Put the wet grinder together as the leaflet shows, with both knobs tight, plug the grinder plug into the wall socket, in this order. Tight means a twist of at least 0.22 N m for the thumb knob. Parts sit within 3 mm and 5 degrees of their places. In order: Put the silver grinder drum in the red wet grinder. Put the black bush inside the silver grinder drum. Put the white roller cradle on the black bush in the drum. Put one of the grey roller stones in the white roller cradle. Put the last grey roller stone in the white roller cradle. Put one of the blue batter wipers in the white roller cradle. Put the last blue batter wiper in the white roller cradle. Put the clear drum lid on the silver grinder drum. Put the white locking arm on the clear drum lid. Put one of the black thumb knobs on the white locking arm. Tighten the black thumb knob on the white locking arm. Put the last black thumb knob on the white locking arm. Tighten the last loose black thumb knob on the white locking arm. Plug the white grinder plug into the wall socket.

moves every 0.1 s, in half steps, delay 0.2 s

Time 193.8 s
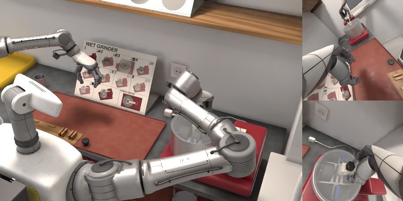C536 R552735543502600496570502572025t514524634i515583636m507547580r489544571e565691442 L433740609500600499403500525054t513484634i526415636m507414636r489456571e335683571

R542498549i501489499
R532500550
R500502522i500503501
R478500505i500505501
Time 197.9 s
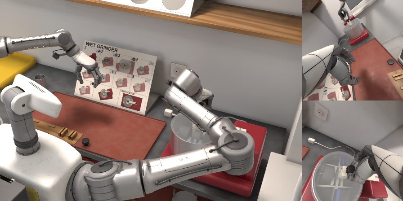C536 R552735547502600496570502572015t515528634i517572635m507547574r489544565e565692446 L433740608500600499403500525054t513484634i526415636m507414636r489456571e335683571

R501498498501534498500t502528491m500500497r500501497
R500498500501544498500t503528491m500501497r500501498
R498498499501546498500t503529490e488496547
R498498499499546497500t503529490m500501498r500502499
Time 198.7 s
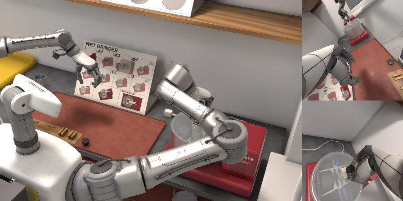C536 R552735547501600496595500530016t515528634i518572635m507548568r489547560e562691457 L433740608500600499403500525054t513484634i526415636m507414636r489456571e336683571

R498498499502546497500t503529491i502475491e474456540
R498498499501532498500t503528491
R501498498t503528491
R501498498498504499500t503528491
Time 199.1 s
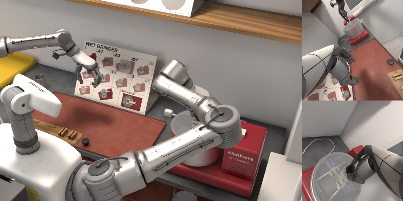C536 R552735547502600497600498498016t515528634i517572635m507549568r489547560e558683464 L432740609500600499403500525054t513484634i526415636m507414636r489456571e335683571

R499498497t503528491
Rt503529490
Rt503529490
Rt503529490
Rt503529491
Rt503529491
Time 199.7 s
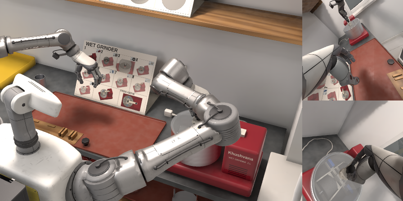C536 R552735547501600496600498496016t515528634i517572635m507549568r489547560e557682466 L432740609500600499403500525054t513484634i526415636m507414636r489456571e335683571

R502498497t503529491
Rt503529490
Rt503528490
Rt503529490
Rt503529490
Rt502518496i502485496
Rt500503500i500497500
Rt500499500i500501500
hold
Rt500500499i500501499
Ri500501500
Rt500497500i500504500
Rt499495500i500507501m500499505r500498504
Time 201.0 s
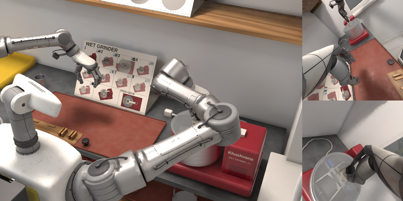C536 R553735547502600496600498495020t514524634i517573635m507549568r489547560e557682466 L433740609500600499403500525054t513484634i526415636m507414636r489456571e335683571

Rt499495500m500498508r500499505
Rt500498500m500498508r500499506
Ri499501500m500500507r500499506
Rr500499505
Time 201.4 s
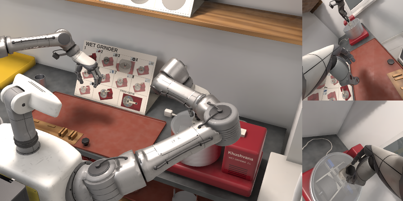C536 R553735547502600496600498495027t514520634i517580636m507547574r489546564e557682466 L433740609500600499403500525054t513484634i526415636m507414636r489456571e335683571

Rm500501503r500498504
hold
hold
R499498497501468503500e502476475
R498500499501436503500m500500501
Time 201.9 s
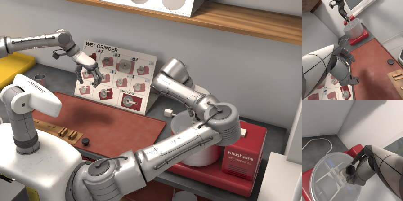C536 R553735547502600496600498495027t514520634i516581636m507547579r489544571e557682466 L433740609500600499403500525054t513484634i526415636m507414636r489456571e335683571

R496496495501424503500
R499496494500422504500
R500498496500422504500
R499498497501428503500
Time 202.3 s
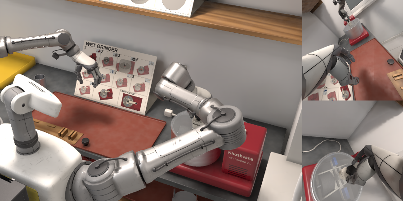C536 R552735547502600496595499530027t514520634i516581636m507547580r489543571e559680457 L432740608500600499403501525054t513484634i526415636m507414636r489456571e335683571

R499498497502454501500
R498496499502482501500
hold
R498498499
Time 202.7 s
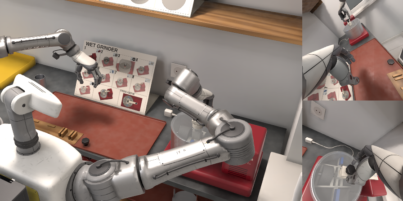C536 R552735547502600495571502571027t514520634i516581636m507547580r489543571e562682445 L433740608500600499403500525054t513484634i526415636m507414636r489456571e335683571

Rt500501500i500497500
Rt501505500i500494500
hold
Ri500494500
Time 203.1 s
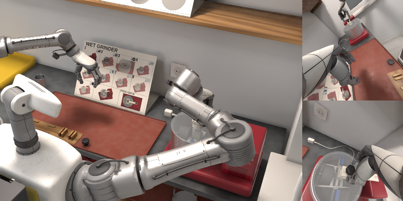C536 R552735547502600496570502572027t514520634i516580636m507547580r489543571e562682444 L433740609500600499403500525054t513484634i526415636m507414636r489456571e335683571

Rt500503500i500494499
Rt500503500i500494499
Ri501495499
Rt501514497i502485496m500500497r500500498
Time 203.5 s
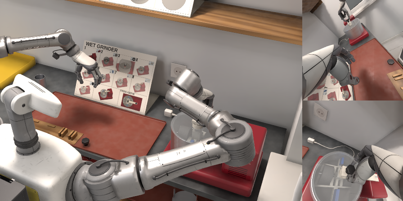C536 R552735547502600496570502572019t514525634i516573636m507547580r489543571e562682444 L433740608500600499403500525054t513484634i526415636m507414636r489456571e335683571

Rt502524493i504475492r500500497
Rt502528491i504472490m500500496r500500497
R497498498t503528491i505472490m500500497r500500497
Rt502528491m500500497r500500497
Rt502528491m500500497r500500497
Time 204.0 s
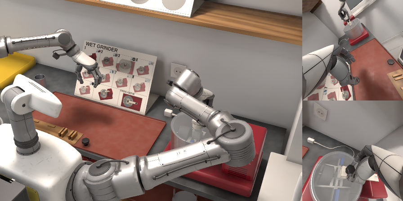C536 R553735547502600496570502572016t515527634i516571635m507547577r489543568e562682444 L433740608500600499403500525054t513484634i526415636m507414636r489456571e335683571

Rt502527491m500500497r500501497
R496498500500502500500t503527491i502471489m500500497r500501497
R496498500500518500500t503527491m500500497r500501497
R497498501500534500500t503527491m500500497
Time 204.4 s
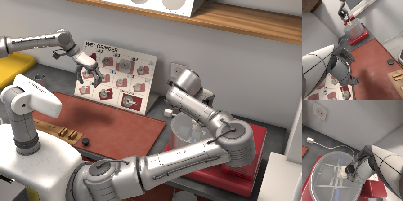C536 R553735547502600496570501571016t515527634i519571636m507547573r489544564e562682444 L433740608500600499403500525054t513484634i526415636m507414636r489456571e336683571

R497498501501542498500t503527491m500500497r500501498
R496498500501546498500t503528491i501472489m500501497
R496498500501548498500t504528491r500501499e486494551
R496500500499548497500t504528491i502473490r500501499
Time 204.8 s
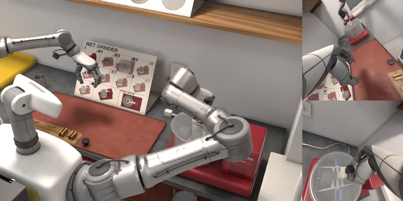C536 R553735547502600496585500552016t515527634i520570636m507548569r489545561e562682449 L433740608500600499403500525054t513484634i526415636m507414636r489456571e335683571

R497498498499548497500t504529491i505474490
R498498496499550497500t504529491
R498498499499550497500t504529491e478490552
R498500499499546497500t504529491i502473490e474476547
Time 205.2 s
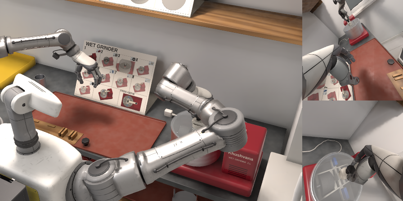C536 R553735547501600496598500521017t515526634i518570635m507548568r489546560e559681457 L433740609500600499403500525054t513484634i526415636m507414636r489456571e335683571

R499498497499532497500
hold
hold
Rt504522494i500478492
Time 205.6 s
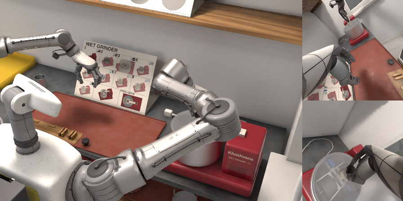C536 R552735547502600496600498496016t515527634i521570636m507548568r489546560e555677465 L432740609500600499403501525054t513484634i526415636m507414636r489456571e335683571

Rt501508498i499493498
Rt500499500i500501500
hold
Ri500501500
Rt500500499
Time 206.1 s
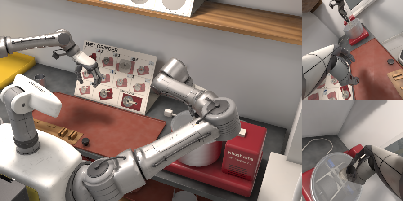C536 R552735547502600496600498495019t514525634i521571636m507548568r489546560e555677465 L432740609500600499403501525054t513484634i526415636m507414636r489456571e335683571

R499500497t500498500i500502500
Rt499495500i499507500m500499504r500499503
Rt499494500i497509499m500499506r500498506
Rt499497500i496506499m500500506r500498508
Rt500500501m500500507r500498507
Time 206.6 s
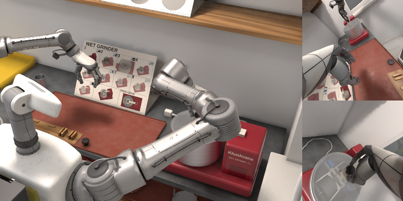C536 R553735547502600496600498495022t514523634i521575636m507548568r489546561e555677465 L433740609500600499403500525054t513484634i526415636m507414636r489456571e335683571

Rt500502500i498500500m499500506r500499505
Rm499499505
Rr500500502
hold
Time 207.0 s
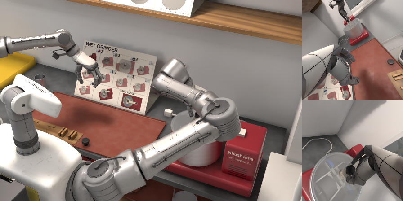C536 R553735547502600496600498495028t514520634i517581635m507547577r489543569e555677465 L433740609500600499403500525054t513484634i526415636m507414636r489456571e335683571

Rt500497500i500502500m500500501
Rt499494500i499506500
Rt499492500i500508500
hold
Ri500503500
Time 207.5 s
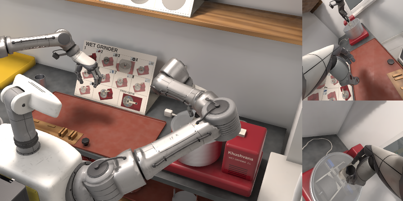C536 R553735547502600496600498495030t513519634i517583635m506547580r489543571e555677465 L433740609500600499403500525054t513484634i526415636m507414636r489456571e335683571

Rt500499500
hold
R499496497
hold
hold
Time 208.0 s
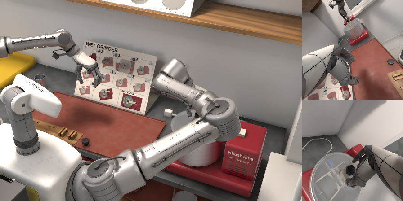C536 R553735547502600496600498495039t512513634i516589635m506547580r489543571e555677465 L433740609500600499403500525054t513484634i526415636m507414636r489456571e335683571

R498496499
R498490499e494488506
R497484498e491478503
R484470499500498500500e485466505
R467458503500494500500
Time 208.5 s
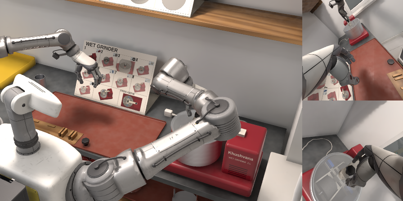C536 R552734547502600496600498495039t512513634i516589635m506547580r489543571e555676465 L433740609500600499403500525054t513484634i526415636m507414636r489456571e335683571

R440458511500486500500e474462521
R414468518500480500500e465458532
R391484525500476500500e462468544
R376500527502472501500e462486554
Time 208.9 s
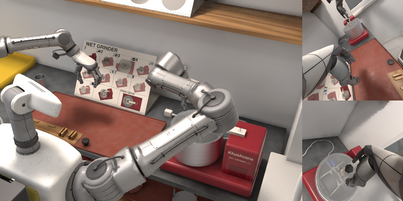C536 R546727548502600496600498500039t512513634i516589635m506547580r489543571e551668467 L433740608500600499403500525054t513484634i526415636m507414636r489456571e335683571

R372510529501470503500e461496560
R373518527501470503500e459502564
R373526523501470503500e457508567
R375534519501470503500e455512566
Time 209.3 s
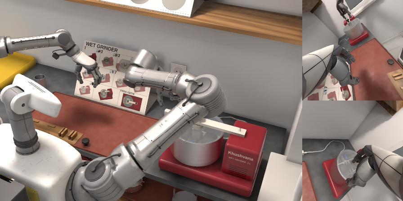C536 R521726555503600497598498519039t512513634i516589635m506547580r489543571e543663476 L432740609500600499403500525054t513484634i526415636m507414636r489456571e335683571

R378546519501470503500e454520568
R382554517502470504500e451530568
R386562514502472504500e452536567
R388568511501472503500e448542566
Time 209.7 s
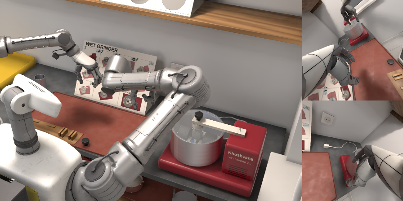C536 R494734560503600497591498541039t512513634i516589635m506547580r489543571e533665491 L432740609500600499403500525054t513484634i526415636m507414636r489456571e335683571

R388568511501470503500e444546564
R388568511502470504500e441552562
R390568512502472504500e439552558
R390570512502472504500e434556555
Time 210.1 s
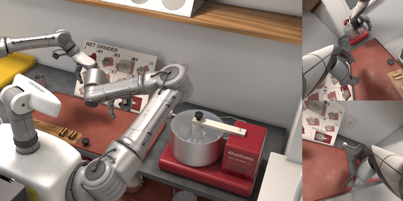C536 R469748563502600498581499559039t512513634i516589635m506547580r489543571e521672505 L432740609500600499403500525054t513484634i526415636m507414636r489456571e335683571

R393572511502470504500e437568550
R400574511503472502500e441574543
R418572509503478502500e447572535
R437570505501482503500e458562525
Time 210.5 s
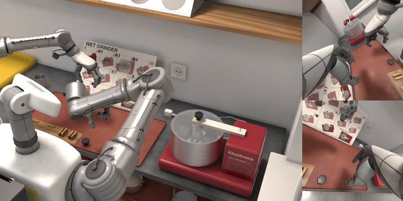C536 R446763566501600499566500575039t512513634i516589635m506547580r489543571e507683516 L432740609500600499403501525054t513484634i526415636m507414636r489456571e336683571

R463560502
R480548501503496502500
R494532501503498502500
R499520497
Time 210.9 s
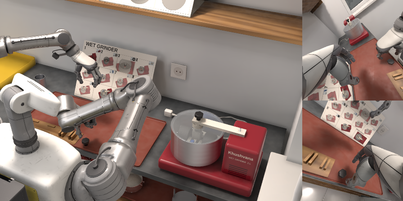C536 R431778568501600499556501583039t512513634i516589635m506547580r489543571e496696522 L432740609500600499403501525054t513484634i526415636m507414636r489456571e336682571

R502508497
hold
hold
hold
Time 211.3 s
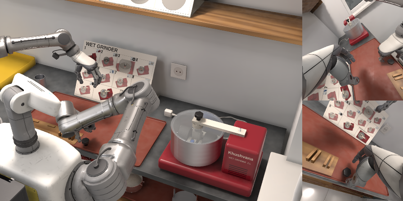C536 R430783569500600500555500583039t512513634i516589635m506547580r489543571e496700523 L432740609500600499403501525054t513484634i526415636m507414636r489456571e336682571

hold
hold
R504498498
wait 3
R501516498t500502500i500496500
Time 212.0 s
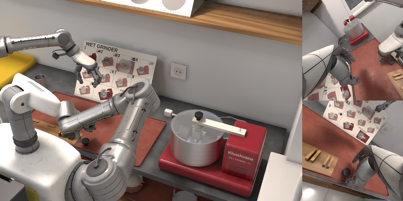C536 R431783569500600500555500583039t512513634i516589635m506547580r489543571e496700523 L432740609500600499403501525054t513484634i526415636m507414636r489456571e336682571

R500532500t501503500i500495500
R501538498i500495500
R501532498i500495500e493518503
R502520497t500502500i500495500e494510501
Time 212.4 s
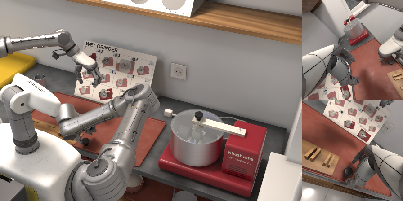C536 R431787569500600500555500583035t513515634i516585635m506547580r489543571e496702523 L432740609500600499403501525054t513484634i526415636m507414636r489456571e336682571

Rt500502500i500495500
Rt501503500i500495500
Rt501503500i500495500
R499498497t501504500i500495500
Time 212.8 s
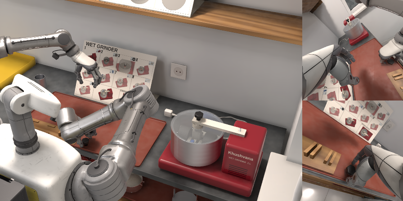C536 R431791569500600500555500583030t513517634i516580635m506547580r489543571e495705523 L432740609500600499403501525054t513484634i526415636m507414636r489456571e336683571

Rt501504500i500495500
Rt501504500i500495500
Rt501504500i500495500
Rt501504500i500495500
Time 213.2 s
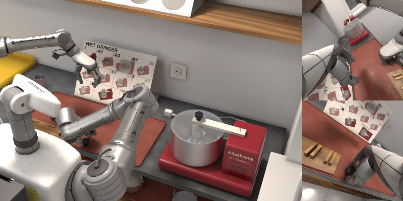C536 R431791569500600500555500583023t514521634i517574635m506547580r489543571e495705523 L432740609500600499403501525054t513484634i526415636m507414636r489456571e336683571

Rt500500501i499500500
Rt500504500i500495499m500500499r500500499
Rt500510498i501490497m500500497r500500497
Rt501514497i502485496m500500496
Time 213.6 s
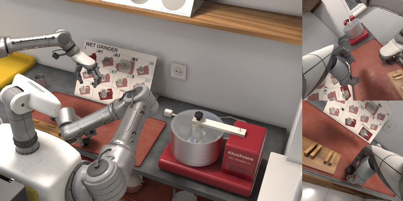C536 R431791569500600500555500583020t514523634i516572636m506547580r489543571e495705523 L432740609500600499403501525054t513484634i526415636m507414636r489456571e336683571

Rt501514497r500500497
Rt501515497i502485496m500500497r500500497
Rt501515497m500500497r500500497
Rt501515497m500500497r500500497
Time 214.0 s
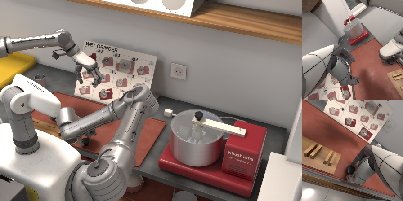C536 R431791569500600500555500583018t514524634i517570635m507547576r489543568e495705523 L432740609500600499403501525054t513484634i526415636m507414636r489456571e336683571

Rt501515497m500500497r500501497
Rt501515497m500500497r500501497
R501492498t501515497m500500497r500501497
R501484498t501515497m500500497
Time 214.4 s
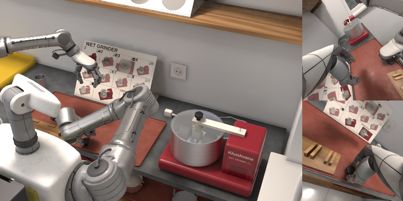C536 R431791569500600500555500583018t514524634i517570635m507547573r489544564e495705523 L432740609500600499403501525054t513484634i526415636m507414636r489456571e336683571

R502468497t501516497m500501497r500501498
R505454496t501516497
R515436495t501515497r500502499
R530422493t501515497m500501499e530448486
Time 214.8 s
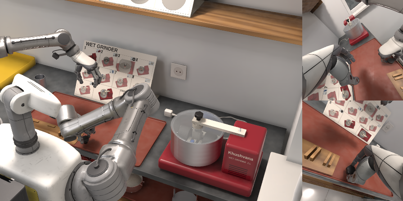C536 R431786569500600500555500583018t514524634i517570635m507548569r489545561e496703523 L432740609500600499403501525054t513484634i526415636m507414636r489456571e336683571

R551418490498502499500t500515497e546438477
R571416489t500515497e562438466
R587416487500504500500t500515497e577440455
R600416486500504500500t500515497
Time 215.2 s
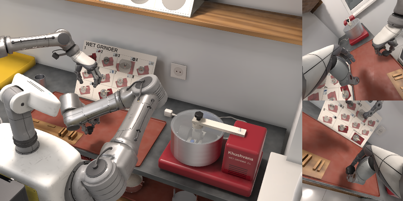C536 R439771568500600500556500583019t514524634i517570635m507549568r489547560e503692520 L432740609500600499403501525054t513484634i526415636m507414636r489456571e336683571

R604416486498504499500t500515497
R604416486498504499500t500515497
R604418486498504499500t500515497
R605418485498504499500t500515497e567452422
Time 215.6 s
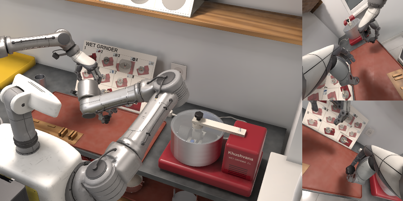C536 R459753566500600500558500581019t514524634i517570635m507549567r489547560e520680508 L432740609500600499403501525054t513484634i526415636m507414636r489456571e336683571

R605418485498504499500t500515497e562456419
R606422483500504500500t500515497e556464417
R610430481500504500500t500515497
R612436477501504498500t500515497
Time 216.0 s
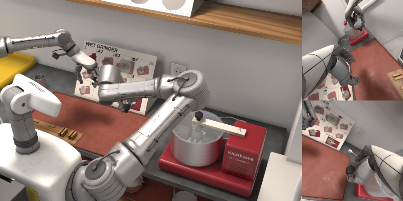C536 R481736563500600500560500580019t514524634i517570635m507549567r489547560e535670491 L432740609500600499403501525054t513484634i526415636m507414636r489456571e335683571

R617448473499504497500t500515496
R621460468498506499500t500515496
R622472462t500515497e543506411
R624482459500504500500t500515497e538508408
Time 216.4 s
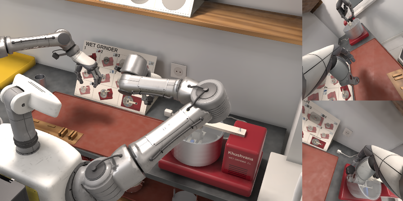C536 R506724558500600500562500578019t514524634i517570635m507549567r489547560e547666472 L432740609500600499403501525054t513484634i526415636m507414636r489456571e335683571

R624490456501504498500t500515497e533514412
R624494456501504498500t500515497e529520419
R623496458501504498500t500515497e523520424
R624498456500504500500t500515497e518520428
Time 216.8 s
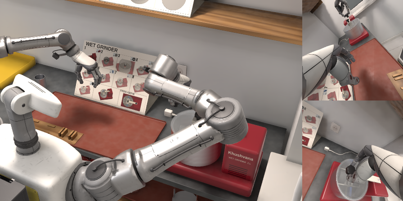C536 R532721550500600500565500576019t514524634i517570635m507549567r489547560e556667451 L433740608500600499403501525054t513484634i526415636m507414636r489456571e335683571

R624500456500506500500t500515497e514518435
R622498455t499515497e509516442
R621498457501504498500t499515497e507516449
R618500457501504498500t499515497e504514460
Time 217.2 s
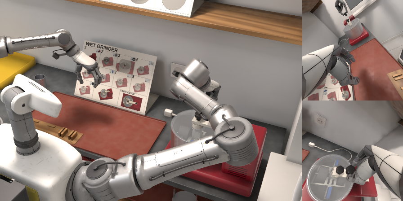C536 R559721541500600500567501574019t514524634i517570635m507549567r489547560e560671434 L433740608500600499403501525054t513484634i526415636m507414636r489456571e335683571

R606504461499504497500t499515497
R588510467t499515497
R563518476501502498500t499515497
R538526486t499515497
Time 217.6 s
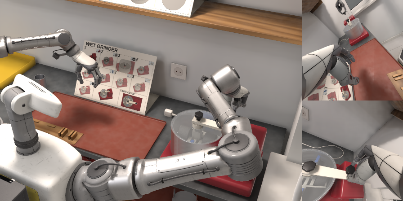C536 R583722532500600499569501573019t514524634i517570635m507549567r489547560e561674424 L433740608500600499403500525054t513484634i526415636m507414636r489456571e335683571

R517528492501502498500t499515497
R506524494t499515496
R499516497t499515496
R497510498t499515496
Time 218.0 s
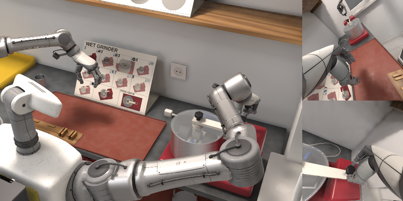C536 R591727530500600500570500572019t514524634i517570635m507549567r489547560e562677422 L433740608500600499403500525054t513484634i526415636m507414636r489456571e335683571

Rt499515497
Rt499515497
Rt499515497
Rt499515497
